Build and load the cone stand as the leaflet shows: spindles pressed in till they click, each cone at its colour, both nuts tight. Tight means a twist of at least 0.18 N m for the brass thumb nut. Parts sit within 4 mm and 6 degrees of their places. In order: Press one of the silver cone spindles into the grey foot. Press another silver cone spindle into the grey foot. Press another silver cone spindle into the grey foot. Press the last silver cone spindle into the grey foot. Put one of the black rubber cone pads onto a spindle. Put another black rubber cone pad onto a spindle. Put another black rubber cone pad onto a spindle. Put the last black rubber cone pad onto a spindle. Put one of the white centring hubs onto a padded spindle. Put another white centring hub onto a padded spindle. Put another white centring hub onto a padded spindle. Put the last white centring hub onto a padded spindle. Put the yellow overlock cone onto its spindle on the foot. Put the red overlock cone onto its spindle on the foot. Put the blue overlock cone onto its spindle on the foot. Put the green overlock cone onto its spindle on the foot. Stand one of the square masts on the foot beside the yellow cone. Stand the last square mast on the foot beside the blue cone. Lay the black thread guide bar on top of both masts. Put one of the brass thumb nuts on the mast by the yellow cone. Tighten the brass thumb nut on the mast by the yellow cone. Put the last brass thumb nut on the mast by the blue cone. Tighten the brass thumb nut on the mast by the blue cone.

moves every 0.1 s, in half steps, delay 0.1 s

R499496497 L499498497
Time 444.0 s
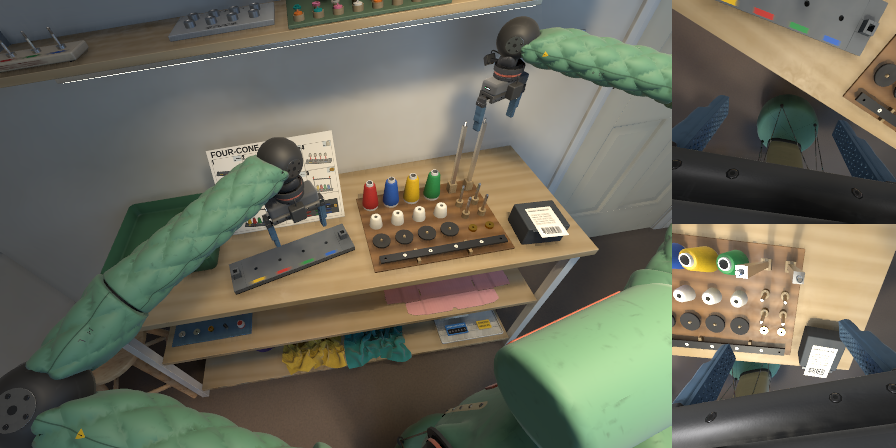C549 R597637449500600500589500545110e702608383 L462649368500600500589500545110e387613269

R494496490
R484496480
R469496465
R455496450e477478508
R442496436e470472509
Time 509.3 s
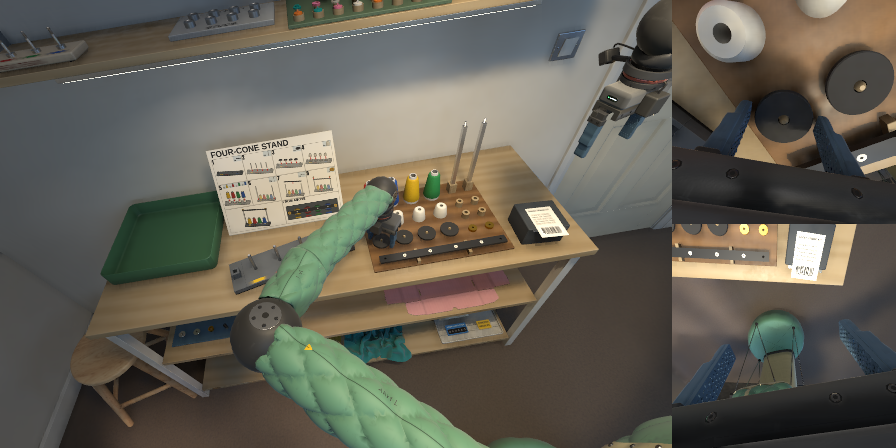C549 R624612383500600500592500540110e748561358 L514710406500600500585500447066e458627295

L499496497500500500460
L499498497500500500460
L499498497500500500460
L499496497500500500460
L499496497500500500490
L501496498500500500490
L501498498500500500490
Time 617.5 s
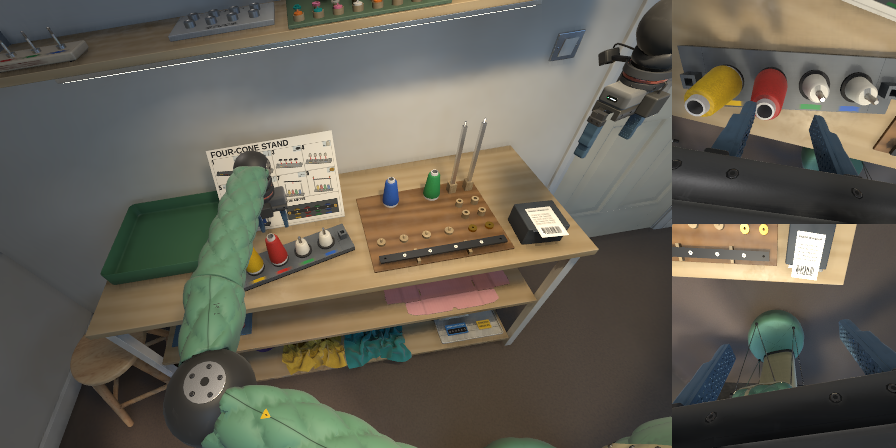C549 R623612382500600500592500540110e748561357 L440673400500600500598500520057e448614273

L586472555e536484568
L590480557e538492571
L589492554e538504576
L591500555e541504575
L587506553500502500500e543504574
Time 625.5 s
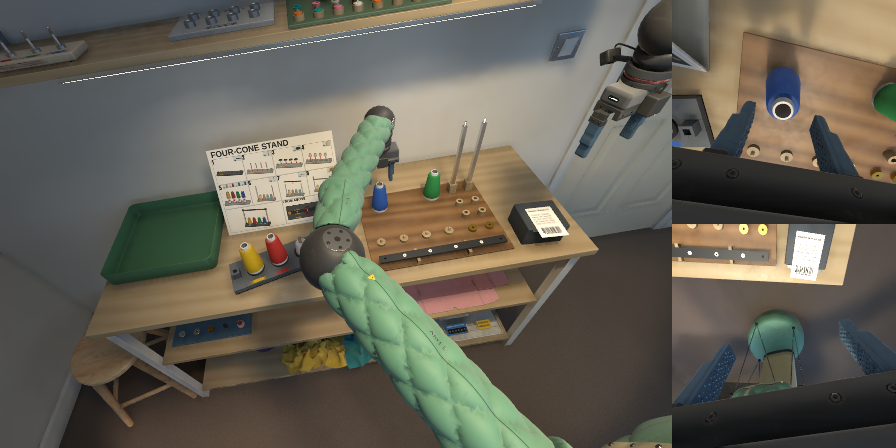C549 R624612383500600500592500540110e748561357 L517684448500600500599500513058e486618324

L499562497e514538519
L499550497e515530518
L499530497e514530517
L499514497
L499502497
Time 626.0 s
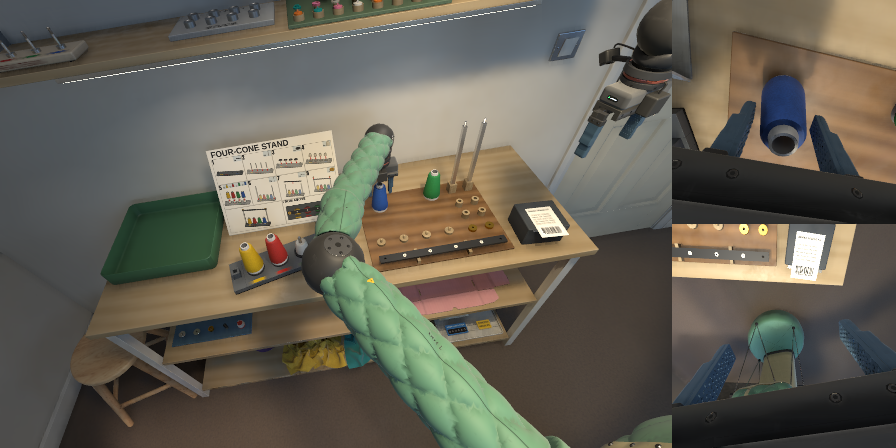C549 R624612383500600500592500540110e748561357 L517697448500600500599500513058e486623325

hold
L499496497500500500460
L499496497500500500460
L499496497500500500460
L499496497502500501490
L499496497502500501490
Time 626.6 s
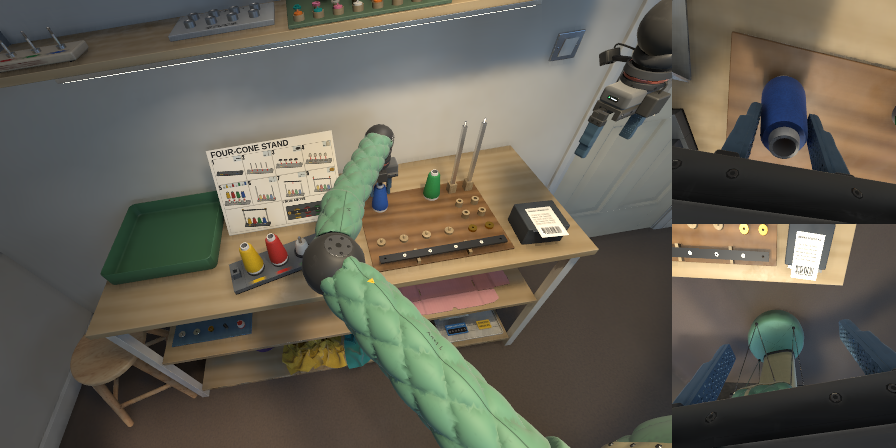C549 R624612383500600500592500540110e748561357 L517697448500600500599500513047e486623325

L500498496500500500490
hold
hold
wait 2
L496484495
L489470491
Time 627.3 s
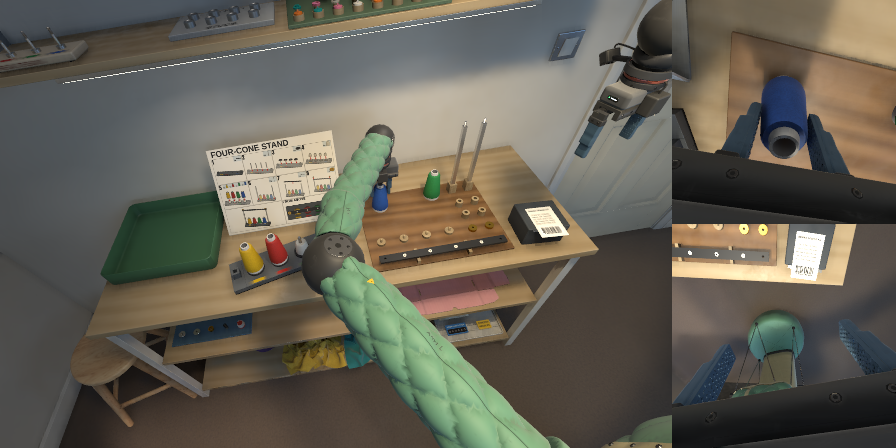C549 R624612383500600500592500540110e748561357 L516696448500600500599500512047e486623325

L470450479500498500500
L453436465
L440432455500498500500e472476468
L432436449500496500500e467478464
L425440442500496500500e461484455
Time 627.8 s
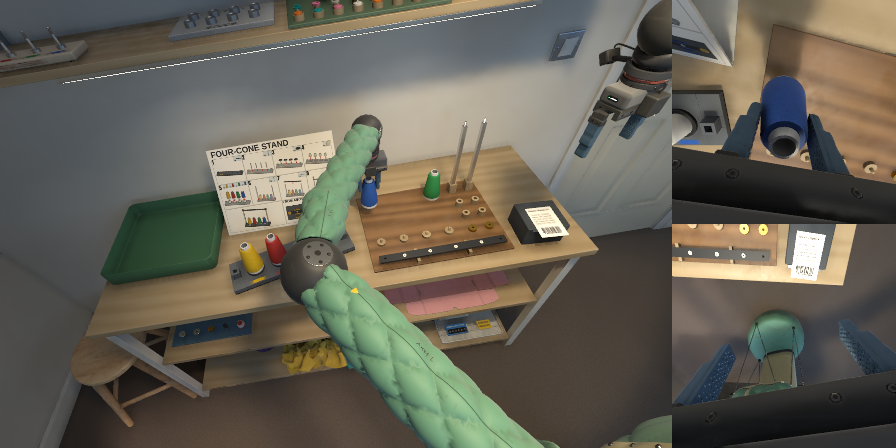C549 R624612382500600500592500540110e748561357 L503680439500600500599500515047e476615314

L423448437500496500500e459484450
L423456432498496499500e460488448
L423464428498496499500e458498445
L422476427500496500500e457504442
L421484424500496500500e459504438
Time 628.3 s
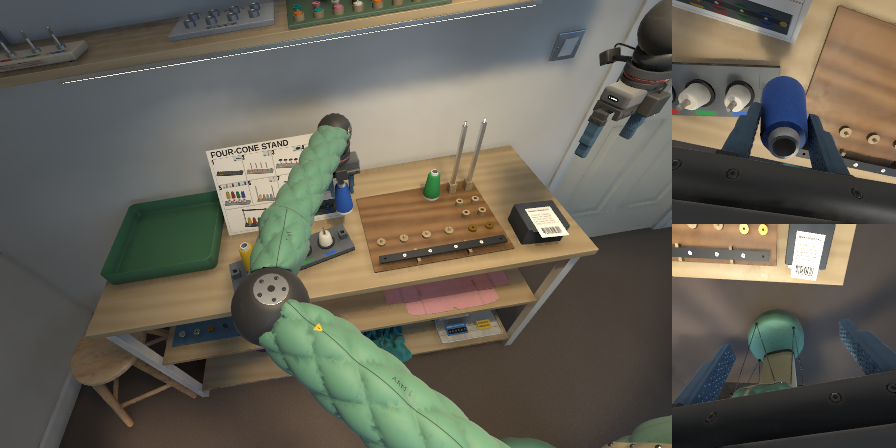C549 R624612383500600500592500540110e748561357 L484671422500600500598500518047e464610299

L434498434e468510450
L448508446e476514464
L468508466
L486504483
L495500493
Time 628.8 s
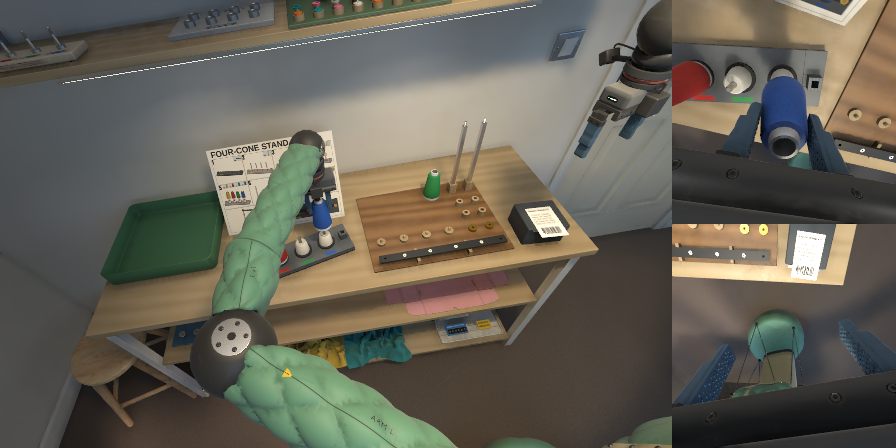C549 R624612382500600500592500540110e748561357 L469672409500600500598500519047e453611282

hold
hold
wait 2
L503496499
hold
hold
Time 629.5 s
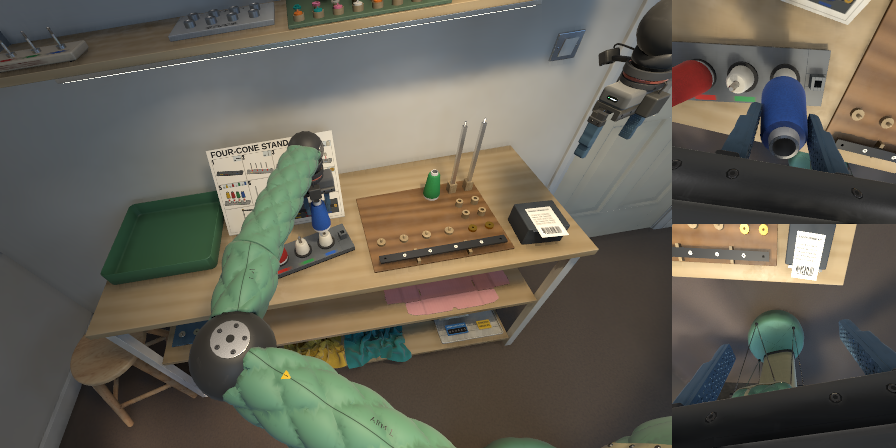C549 R624612382500600500592500540110e748561357 L469672408500600500598500519047e453611282

hold
L504506497
L504516497
L504522497
L503526499
L501538498
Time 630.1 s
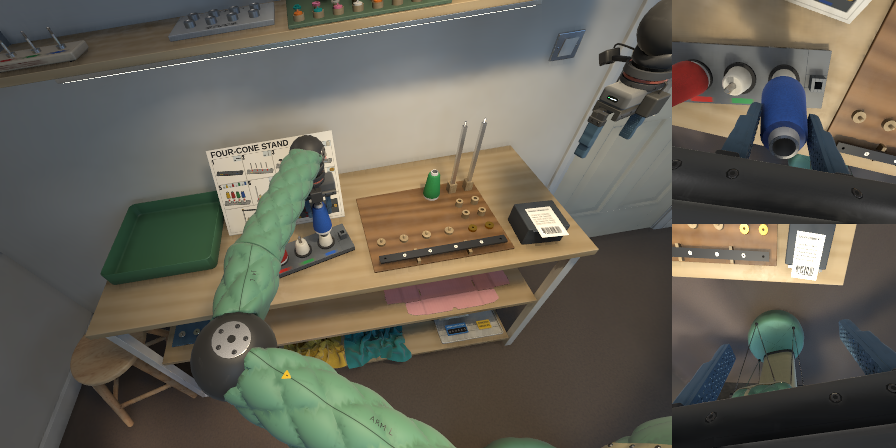C549 R624612382500600500592500540110e748561357 L469676408500600500598500519047e453614282

L501548498e504528518
L501550498e505524519
L501542498e505524519
L502530496e505522516
L502516496
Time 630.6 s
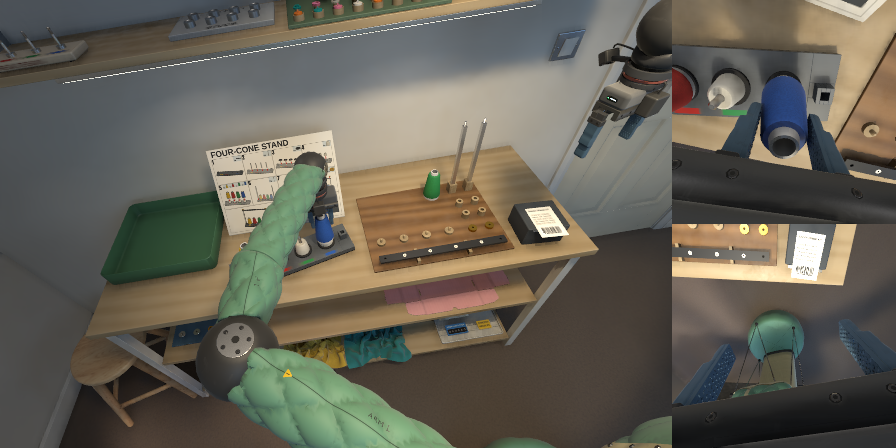C549 R624612383500600500592500540110e748561357 L469689409500600500598500519047e452618283

L501506498
hold
hold
hold
L502496496500498500511
hold
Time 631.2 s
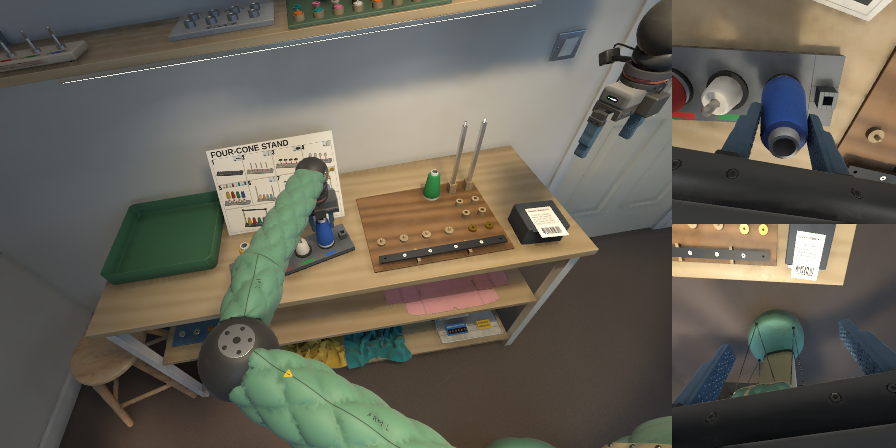C549 R624612382500600500592500540110e748561358 L469691409500600500598500519047e452619283

L501496498
hold
hold
hold
L501480498
L501462498
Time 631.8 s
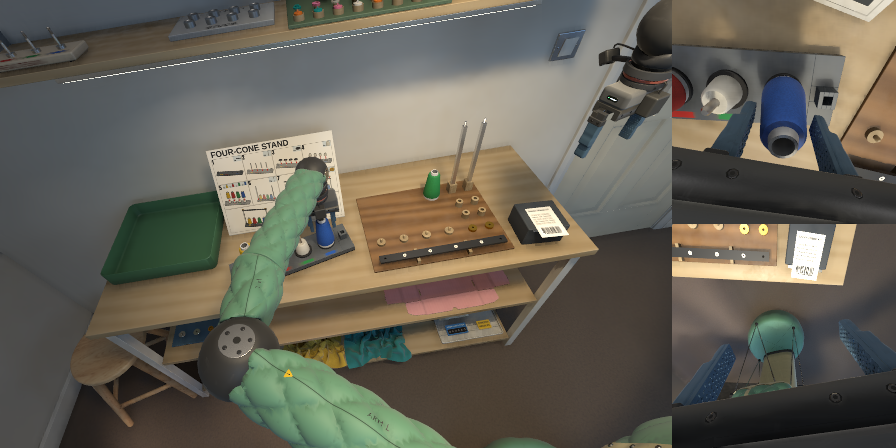C549 R624612383500600500592500540110e748561358 L469691409500600500598500520058e452619283

L502444496
L504438497e511480513
L511444504e515480522
L526452515e520484529
L553458529
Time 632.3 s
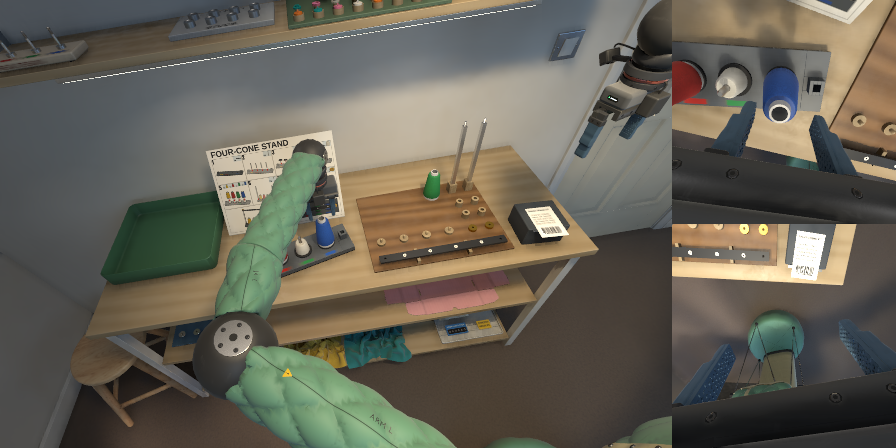C549 R624612382500600500592500540110e748561357 L472676410500600500598500520058e454612284

L573460542
L588468551e548490574
L590480552e552490575
L595490555
L593500551
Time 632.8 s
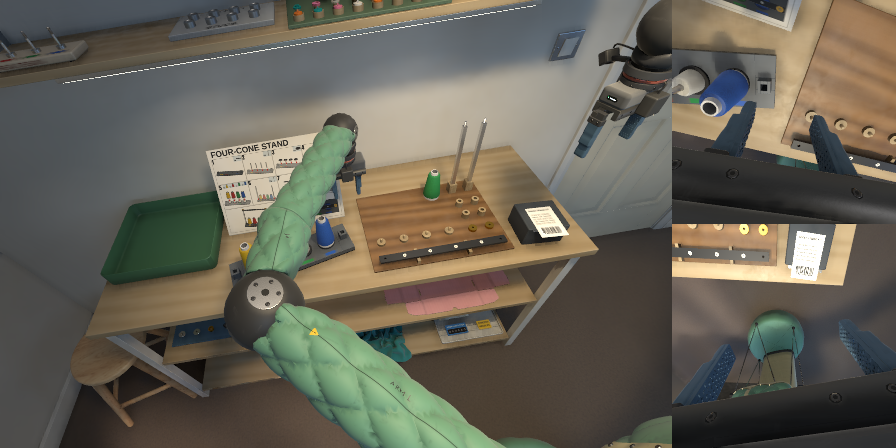C549 R624612383500600500592500540110e748561358 L493669422500600500598500520058e463608296

L593506551e560510577
L595508552502502501500e565510577
L594510550502504501500e566516575
L596512546e569520574
L594512545501504498500e570520571
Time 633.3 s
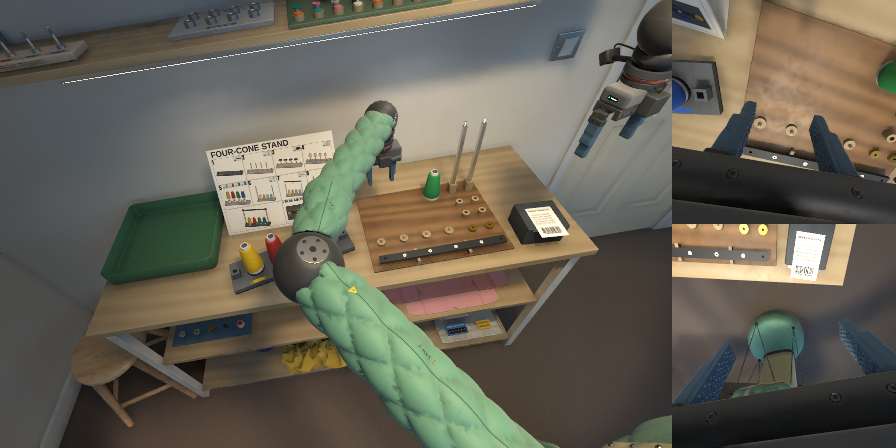C549 R624612383500600500592500540110e748561357 L522673438500600500598500518058e481609318

L592514544501506498500e573524570
L595514543e579524569
L593514542502504501500e582524566
L596514542e587528566
L592516540500504500500e588530560
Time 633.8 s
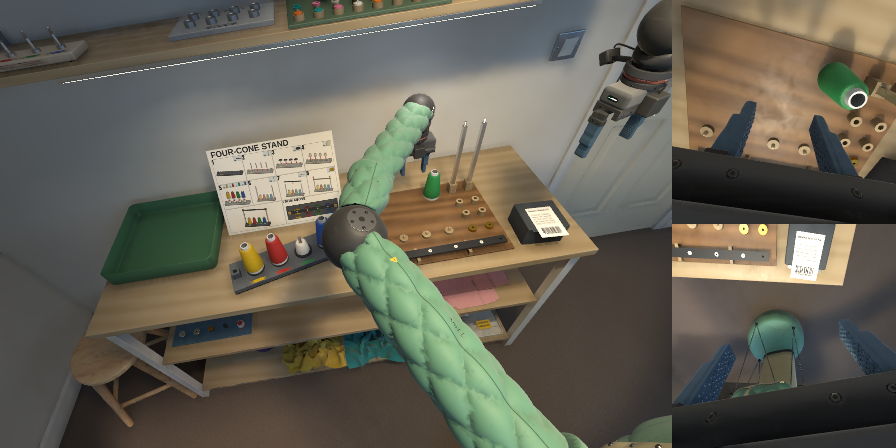C549 R624612383500600500592500540110e748561357 L548677451500600500599500514058e500612333

L584514535e585532556
L562510528e571526541
L540506515
L519500506
L504498500
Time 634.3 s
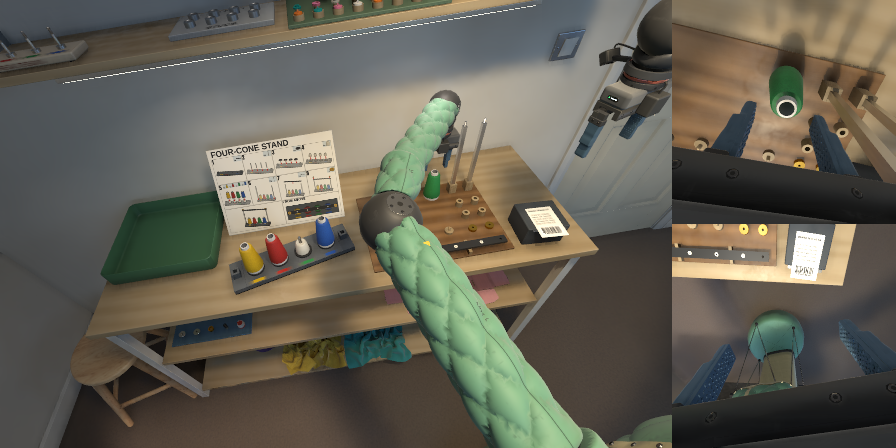C549 R624612383500600500592500540110e748561357 L563681458500600499599500513058e513615340

hold
hold
L501496498
L501498498
L500512496
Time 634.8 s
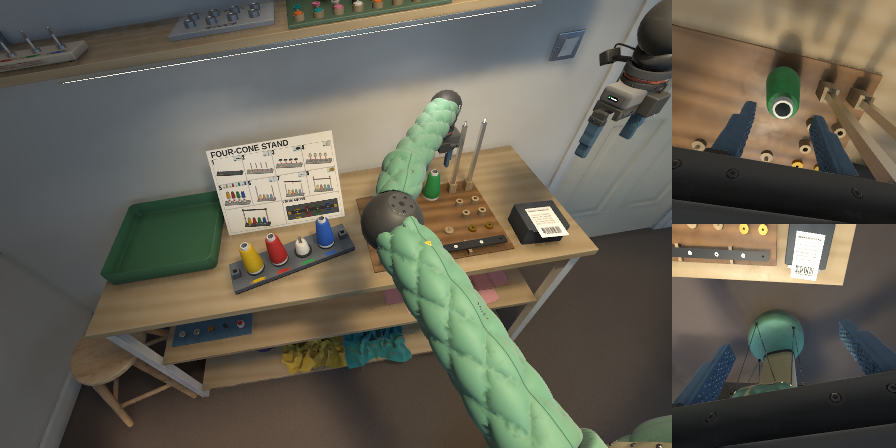C549 R624612383500600500592500540110e748561357 L564681458500600500599500513058e514615341

L498530495
L497550496
L498560499e517544514
L499554497
L500532496
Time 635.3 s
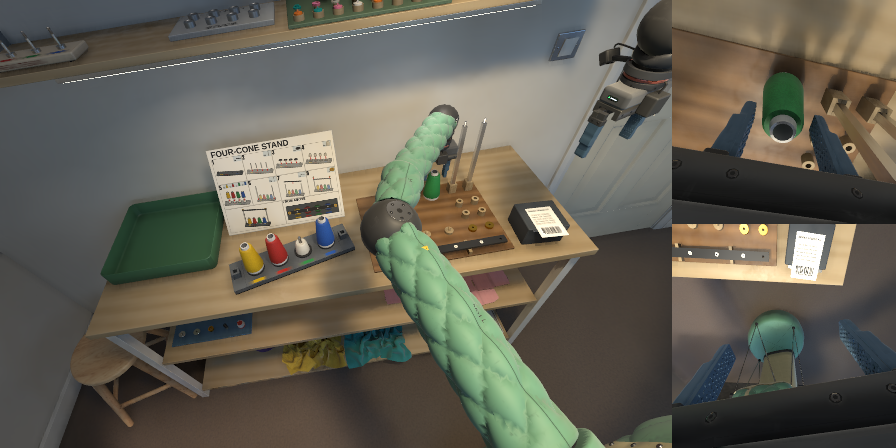C549 R624612383500600500592500540110e748561358 L564694458500600500599500513058e514622342

L500512496
L499500497
hold
L497498496502500501460
L499498497502500501460
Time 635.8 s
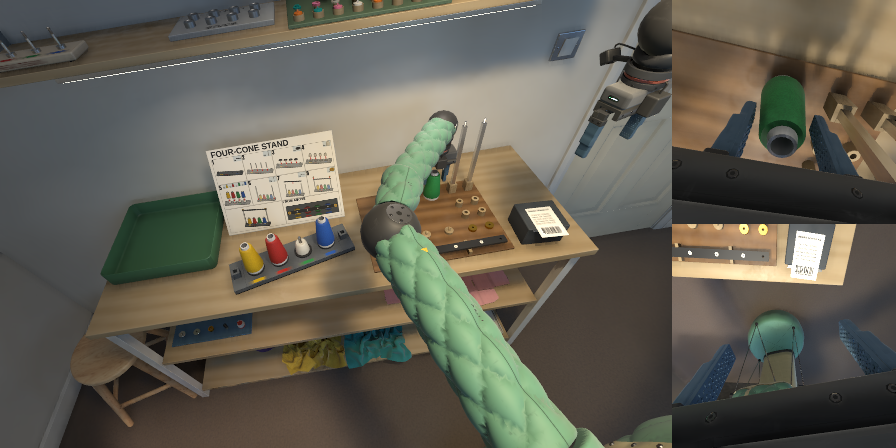C549 R624612383500600500592500540110e748561357 L564697458500600500599500513058e513623342

L499496497501500498460
L500496496501500498460
L499496497500500500490
L499496497500500500490
L500496496500500500490
